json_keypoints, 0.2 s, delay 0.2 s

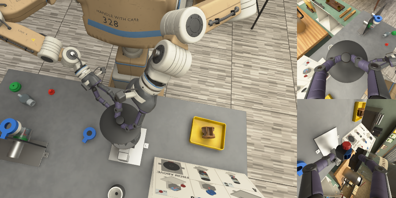R 431 -4 1009, 51 72 -47, 1 54 84, 62, tips 0 -40 146, 0 39 147. L 545 81 1216, 42 -45 -79, -73 -68 0, 18, tips 0 17 145, 0 -18 145. Base. Camera 680 161 1740, -37 -2 -93, -14 99 3
{"right": {"points": [369.7, -89.8, 1066.0, 430.6, -26.0, 974.7, 431.6, 18.7, 1043.9], "thumb": [0.0, -39.8, 145.6], "index": [0.0, 39.3, 146.9]}, "left": {"points": [495.0, 135.2, 1310.2, 531.6, 68.1, 1215.8, 559.2, 93.8, 1215.7], "thumb": [0.0, 16.7, 144.7], "index": [0.0, -17.7, 145.5]}, "base": [0.0, 0.0, 0.000]}

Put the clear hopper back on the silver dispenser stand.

{"right": {"points": [369.5, -89.9, 1066.1, 430.4, -26.1, 974.9, 431.4, 18.6, 1043.8], "index": [0.0, 39.2, 147.0]}, "left": {"points": [494.4, 134.0, 1291.8, 537.9, 73.0, 1197.3, 554.6, 88.9, 1197.5], "thumb": [0.0, -23.0, 118.0], "index": [0.0, 35.5, 101.7]}, "base": [0.2, 0.1, 0.000]}
